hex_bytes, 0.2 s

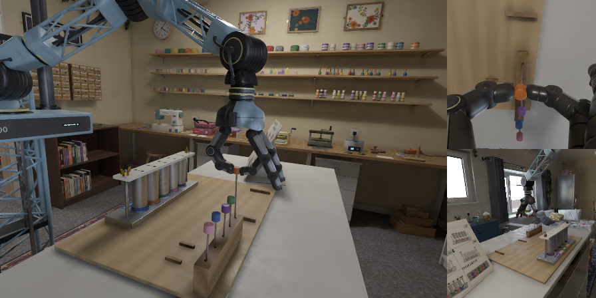R 43 178 566, 1 100 0, 94 -1 -35, 12, tips 0 -20 157, 30 102 173, 0 15 159, -30 103 173. Base. Camera 369, 1 21 98, 100 -5 0

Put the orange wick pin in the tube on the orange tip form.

8456AD6C5800800800FFE80080080080080080080080080080081D7E7800800800
